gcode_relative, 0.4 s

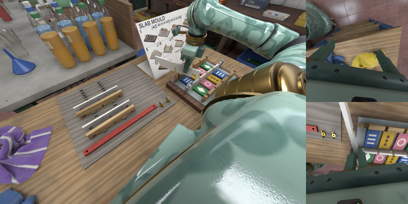R 308 -470 979, 0 0 -100, 21 -98 0, 8. L 204 578 1013, 1 0 -100, 58 82 1, 110. Base. Head -48 54. Camera 137 -55 1309, 39 -44 -81, -74 -67 0

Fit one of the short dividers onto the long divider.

T1 G91 G1 X-75.0 Y-58.0 Z-14.0 A-0.2 B0.0 C-14.2 S0.0
